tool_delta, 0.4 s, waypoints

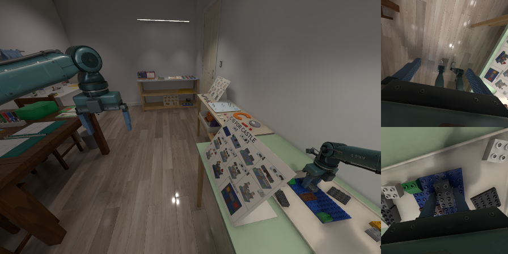R 565 540 383, 0 100 0, 99 0 14, 40. L -274 225 371, 0 100 0, 98 0 19, 110. Base. Camera 570, 0 51 86, 100 0 0

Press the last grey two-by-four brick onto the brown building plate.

R500500472499501501500 L500499501 B500500500
